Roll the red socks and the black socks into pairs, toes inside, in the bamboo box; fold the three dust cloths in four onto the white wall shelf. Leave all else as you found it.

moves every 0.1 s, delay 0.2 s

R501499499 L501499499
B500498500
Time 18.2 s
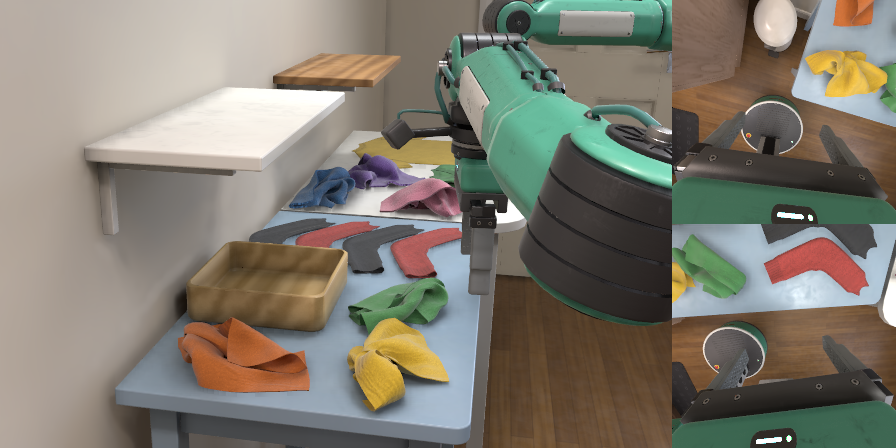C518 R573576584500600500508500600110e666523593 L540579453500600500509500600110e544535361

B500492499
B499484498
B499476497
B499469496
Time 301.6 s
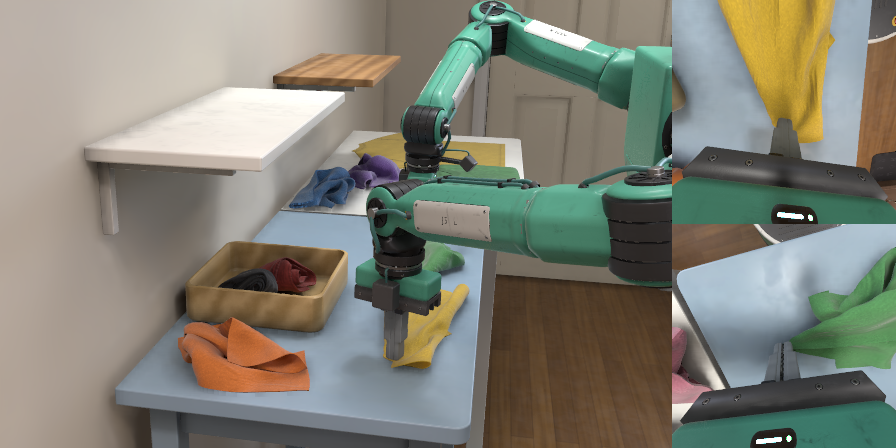C518 R546627631501600509480509403002e587531698 L523631502500600501585501447000e582559431

R496499471 L497502481
R497499481 L498490488499505500500
R500499493499500500500 L501477498499510500500
L503471505500512500500
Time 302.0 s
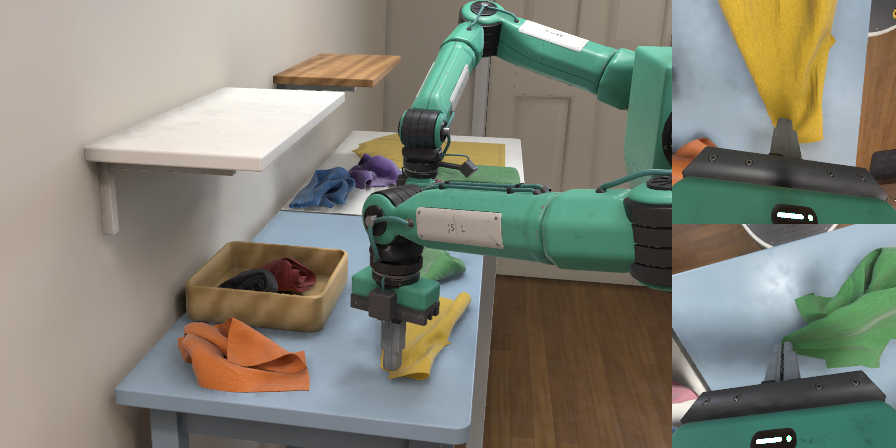C518 R544627619502600509480509403002e581531689 L522628495500600500582500443000e586559429

L504475509500512500500
R501500501 L503485510500514500500
L503494512500516500500
L504498516500516500500e490496507
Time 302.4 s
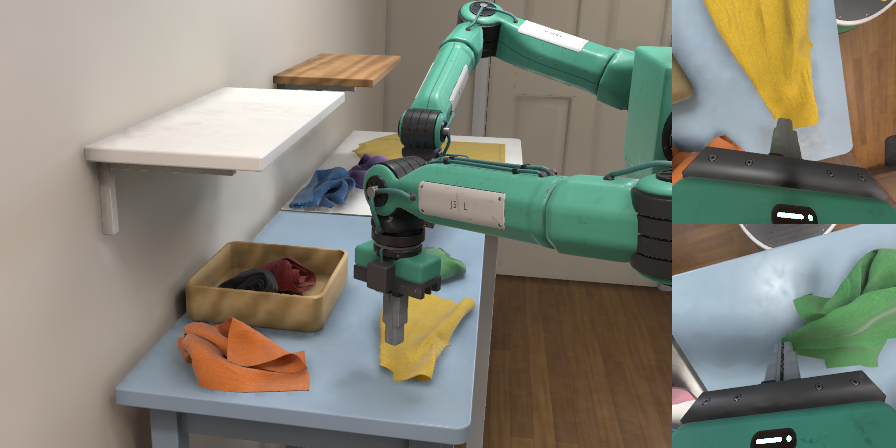C518 R544627619501600508479508402002e581531690 L523620498500600500572500430000e585557429

L505498521500516500500
L505497525500517500500
L506498527500517500500
L507498531500517500500
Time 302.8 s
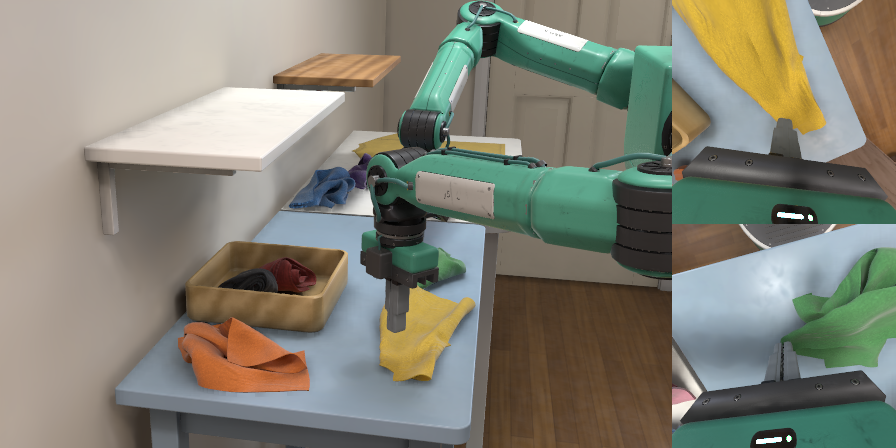C518 R544627619502600508479508402002e581531690 L524619507500600500550500413000e580556432

L508498534500517500500
L508499538500517500500
L508499541500517500500e472496525
L509499544500517500500
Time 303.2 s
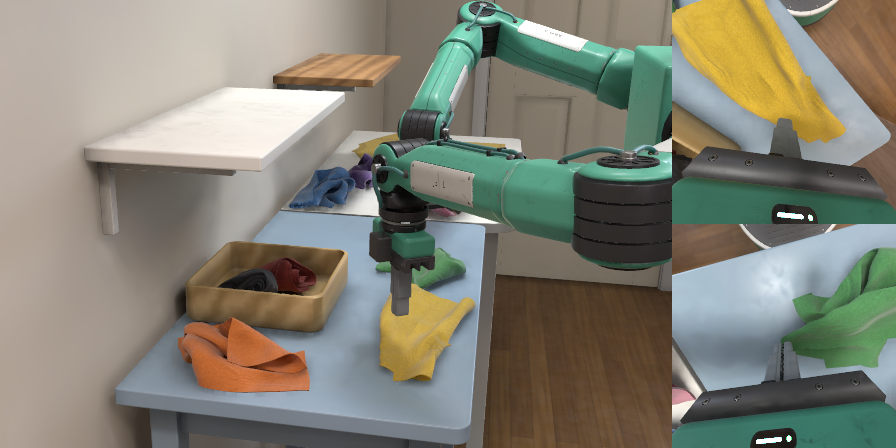C518 R544627619502600508479508402002e581531690 L527619522500600500527500404000e571556439

L510498547500516500500
L511499550500516500500
L510499549501516500500
L506499532501510500500
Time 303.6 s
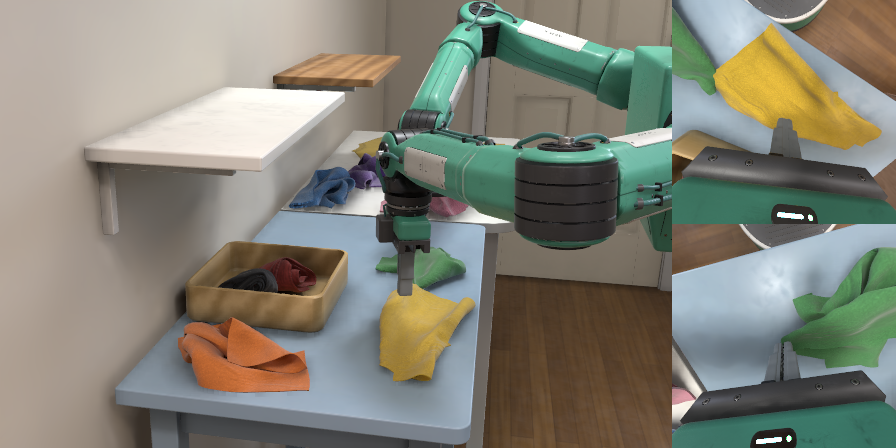C518 R544627619502600508479508402002e581531690 L531619542500600499502499400000e559555452

L503499511
hold
hold
hold
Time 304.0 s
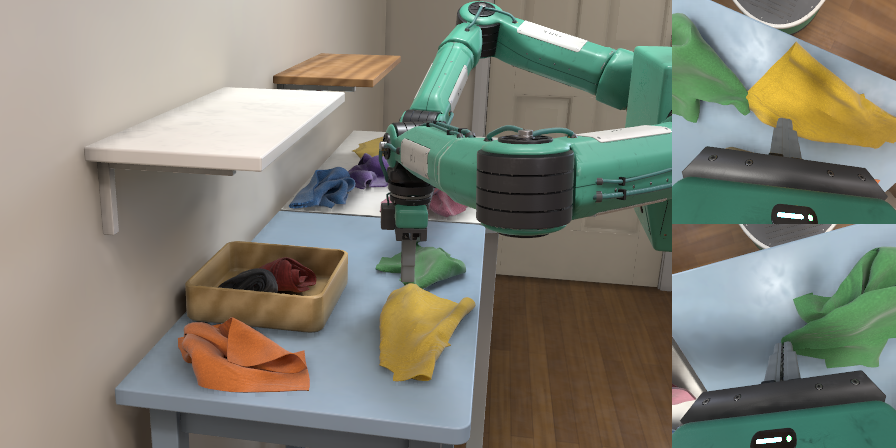C518 R544627619502600508480508402002e581531690 L532619548500600500497500400000e554555458

L504510508e495501507
L507521514
L508523514
L506519510
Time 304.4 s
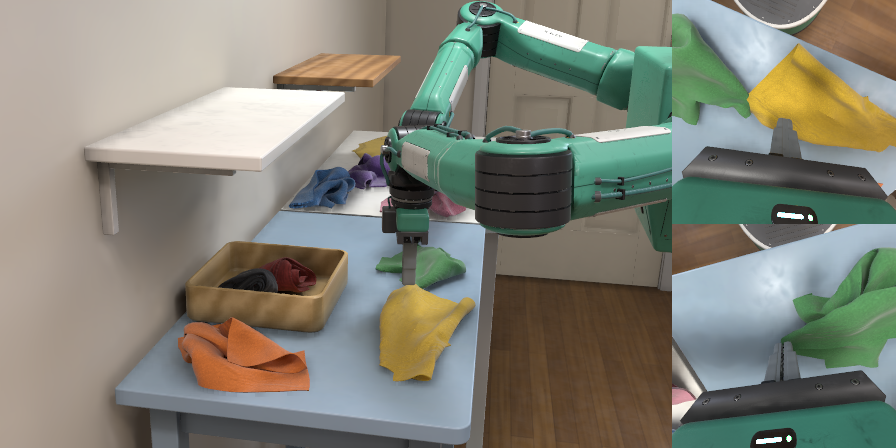C518 R544627619502600508479508402002e581531690 L533625551500600500497500400000e552556460

L504515505
L502512502
L501509500
L501507500
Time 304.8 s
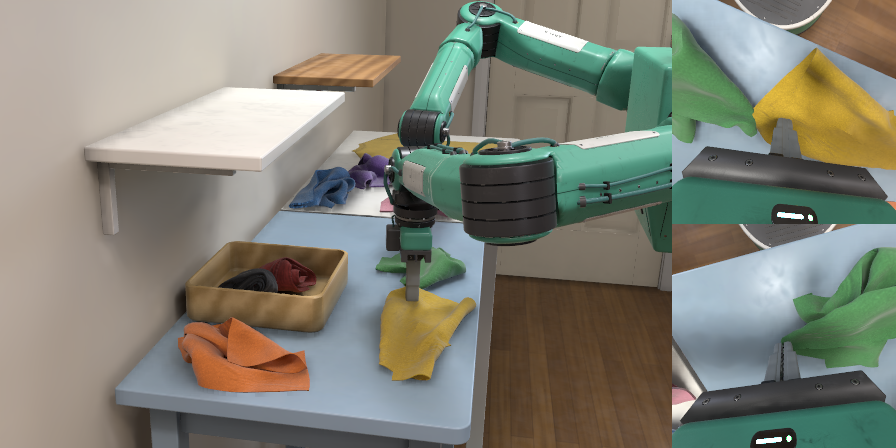C518 R544627619502600508479508402002e581531690 L534631553500600500497500400000e551560463

L501507500
hold
hold
hold
R501499505
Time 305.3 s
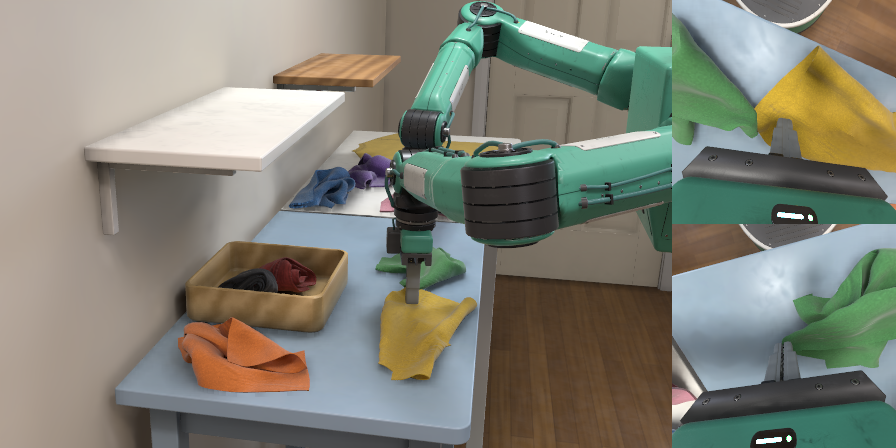C518 R544627619501600508479508402002e581532690 L534631553500600500497500400000e551560463

R502499509
R503499511
R503499511
R503498511
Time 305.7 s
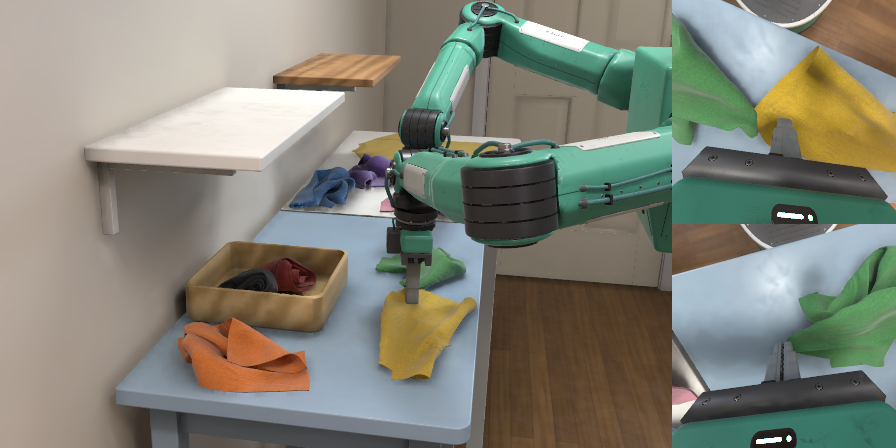C518 R545627622502600508479508402002e583532692 L534631553500600500497500400000e551560463

R502498511
R502499511
R503499511
R503499512
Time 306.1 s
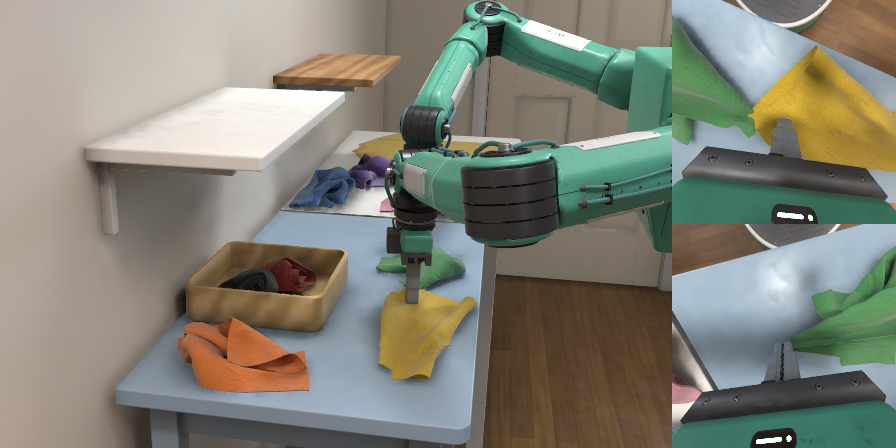C518 R546626627502600508479508402002e586531696 L534631553500600500497500400000e551560463

R503499512501500500500e505497506
R503499512e505497505
R503499512e506499507
R503499512e507499508
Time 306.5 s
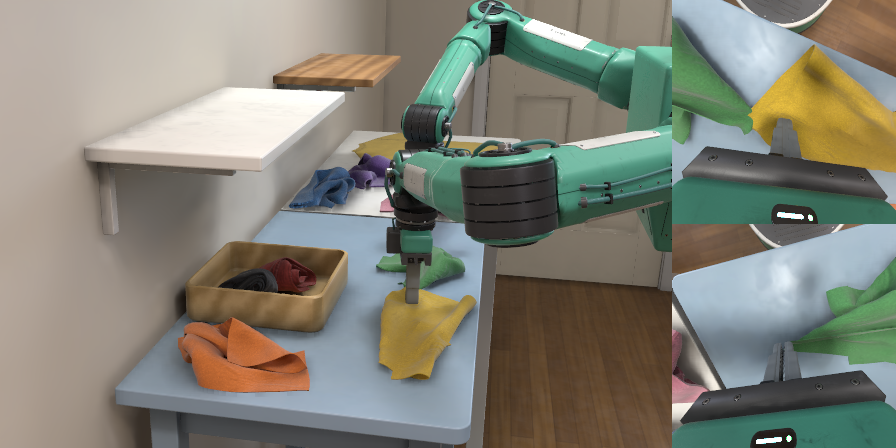C518 R547626631501600508480508402004e588530699 L534631553500600501497501400000e551560463

R502499512
R502499510
R502499506
hold
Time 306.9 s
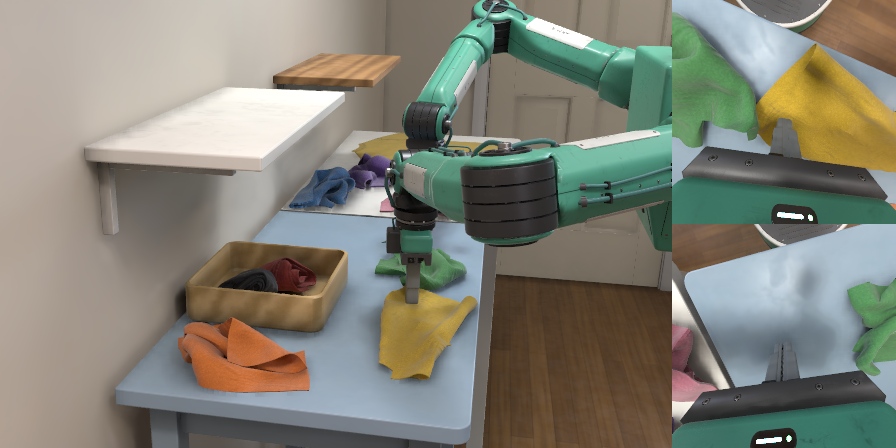C518 R548626636501600509479509403001e591530702 L534631553500600500497500400000e551560463

hold
L500500500500500500500
hold
hold
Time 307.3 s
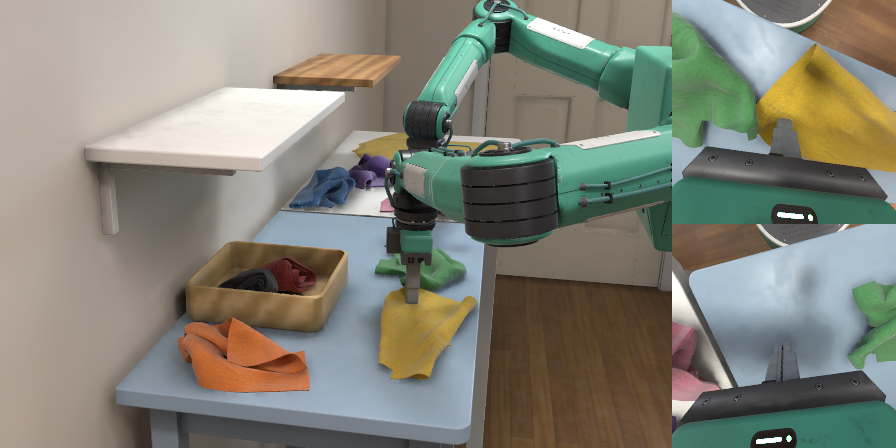C518 R548626637502600509479509403001e592530703 L534631553499600500497500400000e551560463

hold
hold
R501489494498506499508 L501489499500494500500
R501479487496513498513 L501480499500488500500
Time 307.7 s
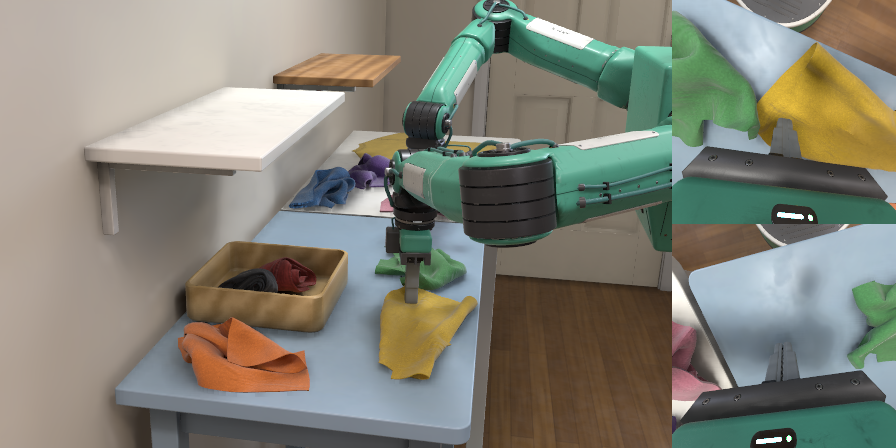C518 R548626636502600509479509403001e592530703 L534631553499600500497500400000e551560463

R501474483496516498500 L501482500500484500500
R502478482496516498506 L502492499500482500500
R501483480495516498500 L501497499500480500500
R500489479495516497505 L500499498500480500500
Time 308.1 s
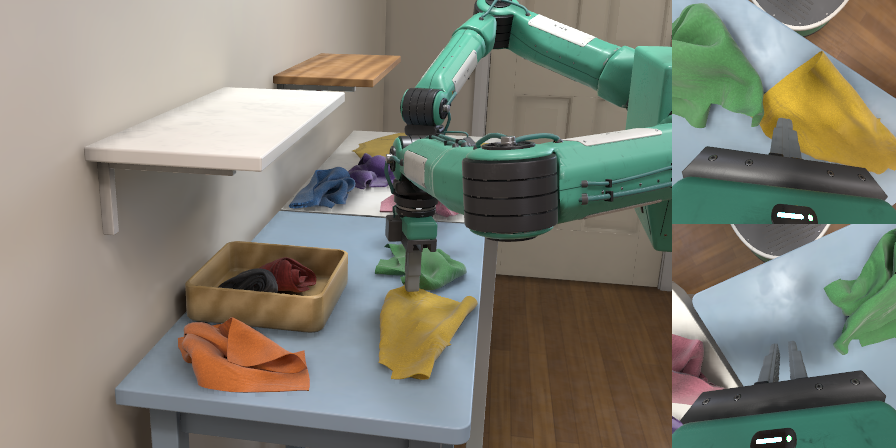C518 R548617630505600503460505409020e592527702 L534625553499600500518500402000e551558462

R499493476496516497500 L500499498500481500500
R499498474496515498505 L500499497500481500500e500497499
R499499470495516498500 L500498497500480500500
R499499467495516498506 L500498497500480500500
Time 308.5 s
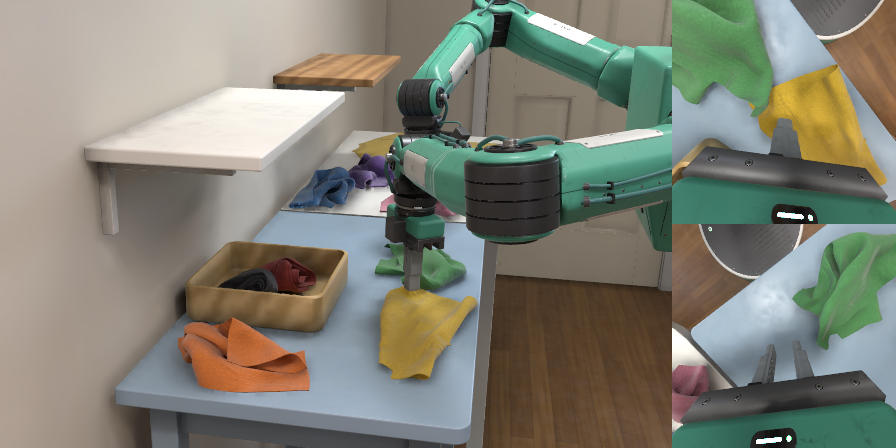C518 R547614620509599495440501420030e589527698 L534625552500600500546500411000e552558462

R498499465496516498500e485500480 L500499497500481500500
R498500463496515498505e485499478 L500499496500481500500
R497500462495515498500 L500499496500481500500
R497499463495516498505 L501499497500481500500
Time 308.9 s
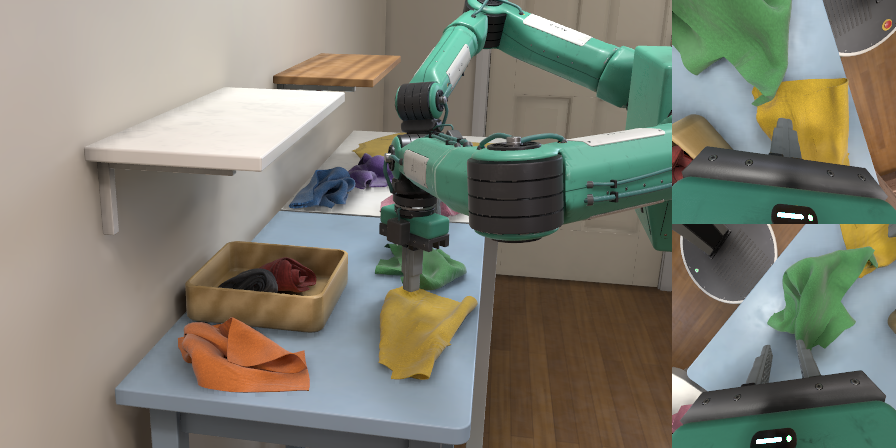C518 R546614605509599486423498437041e583526690 L533624551500600500569500428000e552558460

R498499464495516498500 L501499499500481500500
R498499465495516498505 L501499499500481500500
R498500467495516497500 L500499499500481500500
R498500470496516498505 L500500499500482500500
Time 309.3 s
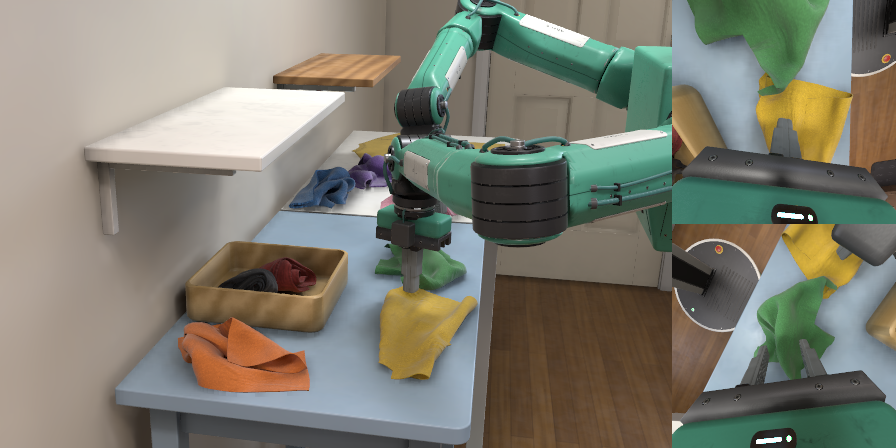C518 R545614590508597478410497457051e578527681 L533624549500600500587500450000e553558459

R498500476496515498500 L501504500500488501500
R499500481495515498500 L501508500
R499505484495516498500 L501513501e498502503
R498511487496515498500 L501515501e498504504
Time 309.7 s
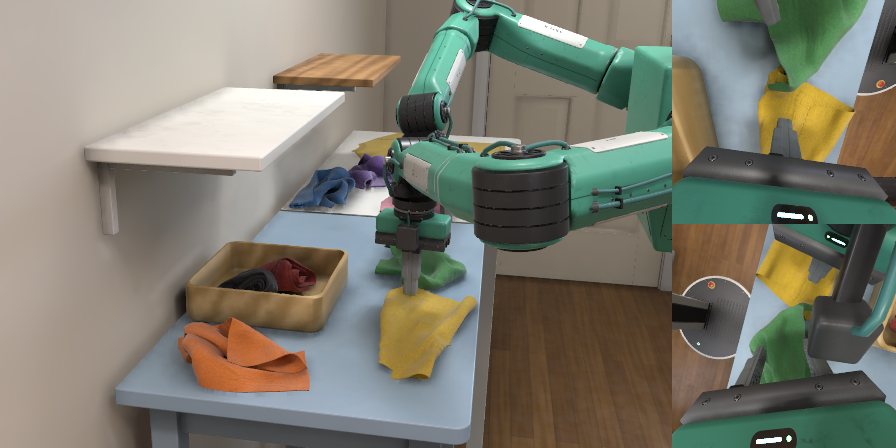C518 R544615578505595470402499479056e575527675 L533626549499600500594501467000e553560459

R498519489497509499500 L501510500
R498524491
R500526493
R499523496500500500500
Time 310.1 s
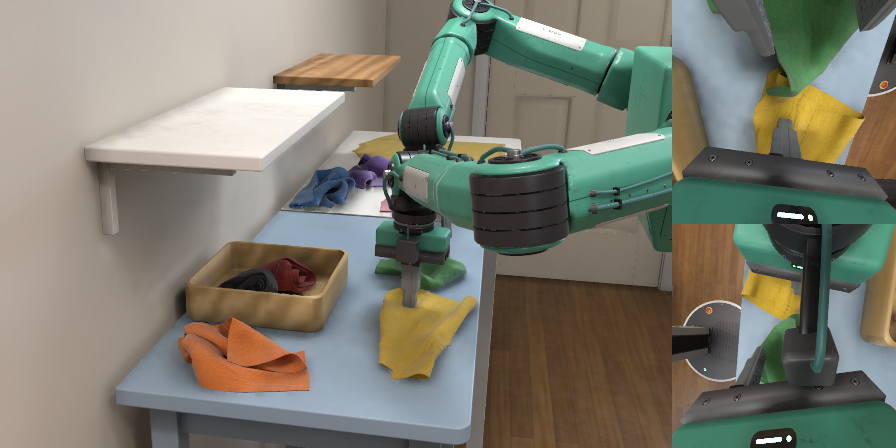C518 R543624573502594465400500493056e572530671 L533631549499600500594501466000e553561459

R500519499
R501514500
R501507500
hold
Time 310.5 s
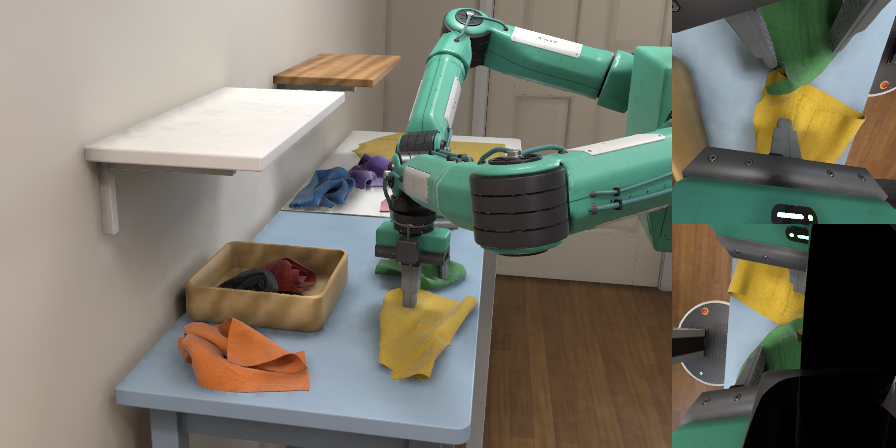C518 R542631572503594466400500493056e570535668 L533631549499600500594501466000e553561459

R501500501
hold
hold
hold
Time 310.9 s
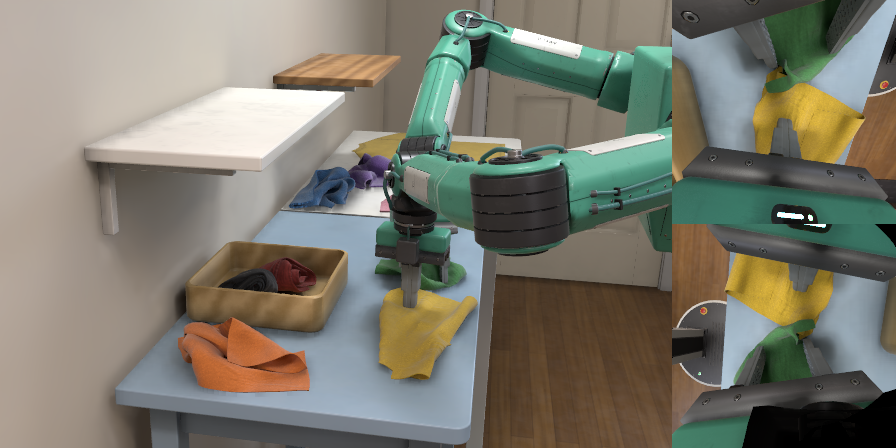C518 R542631572503594466400500493056e570535668 L533631549499600500594501466000e553561459

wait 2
R502500501500500500490
R503501502500500500490
R503501502500500500490
R503501502500500500490
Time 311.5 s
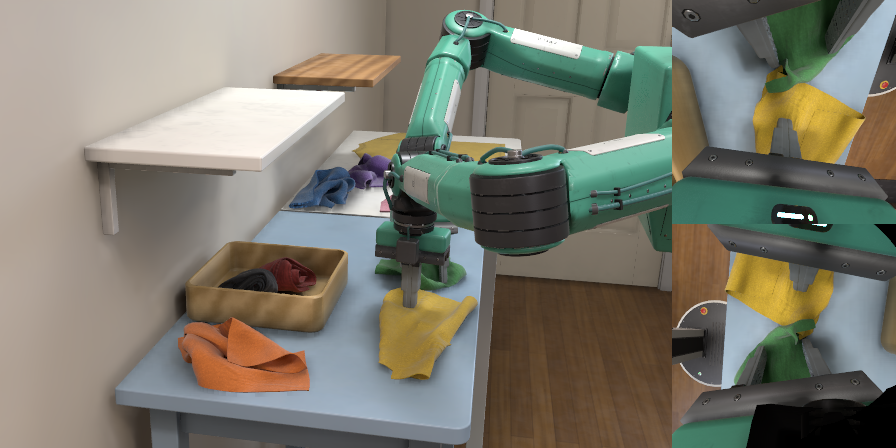C518 R543631572503594465400500493046e570535668 L533631549499600501594501466000e553561459

R504501502500500500490
R504501502500500501490
R504501502501500501490
R504501502501500500490
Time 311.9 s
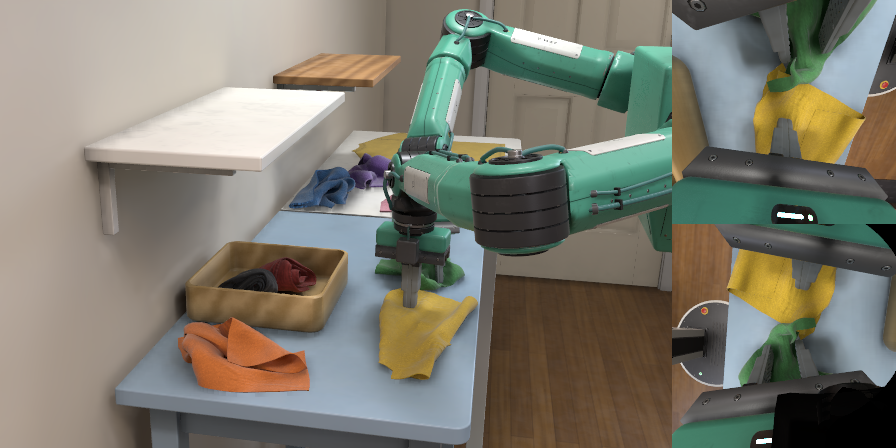C518 R544631573502594465400500493023e570534669 L533631549499600500594501466000e553561459

R503501502500500500490
R503501503500500500492
R503501502500500500493
hold
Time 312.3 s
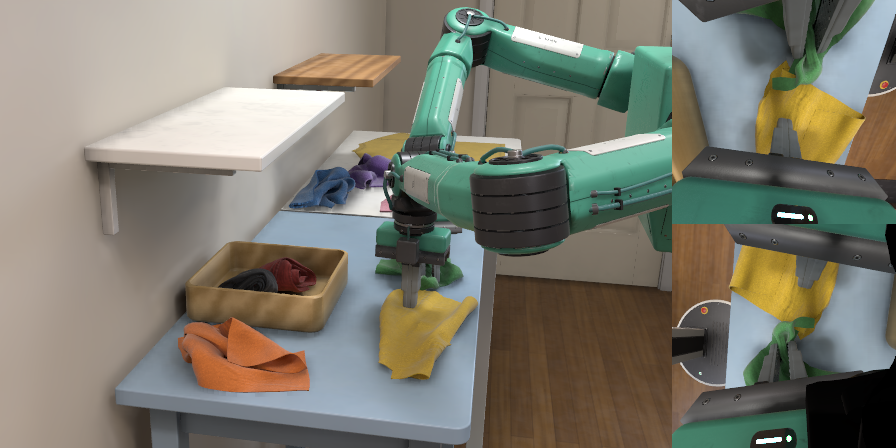C518 R544631573502594465400500493005e570534669 L533631549499600500594501466000e553561459

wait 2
R502497503501498500500
R502493506501496500500
R501490507501495500500
R501490507501495500500
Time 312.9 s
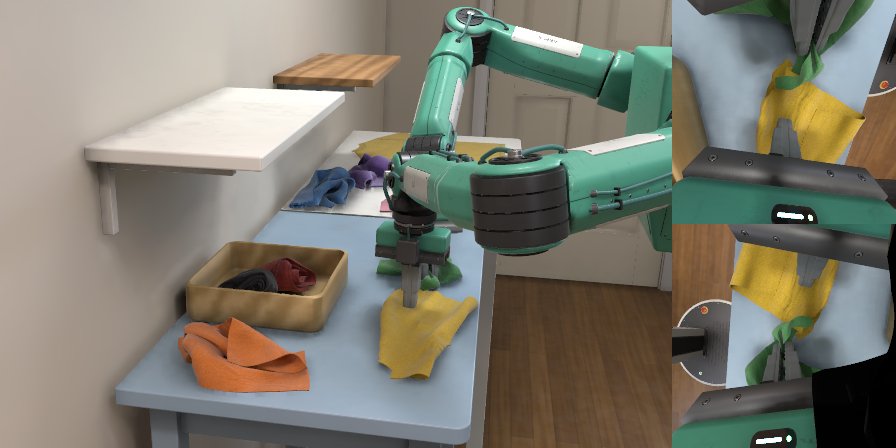C518 R545630574503594466400500491005e571533670 L533631549499600501594501466000e553561459

R501492507502494501500
R501493508502493501500
R502494508502493501500
R502495509502493501500 L501500501
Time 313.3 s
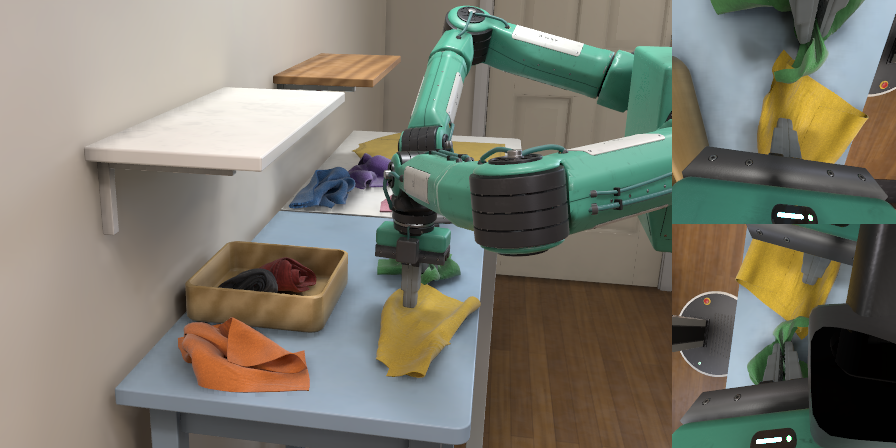C518 R545627577505595468401500483005e572533672 L533631549499600501594501466000e553561459

R502495509502493501500
R502495509502493500500
R502495510502493500500
R502496510502493501500
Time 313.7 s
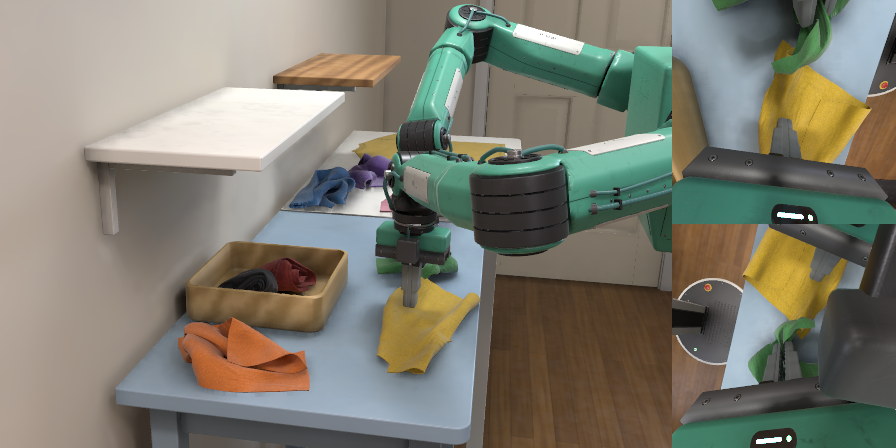C518 R545625580507596472404499473005e573532674 L533630549499600501594501466000e553561459

R502496511502493501500
R503497511502493501500
R503497511502493500500
R502498510502493500500
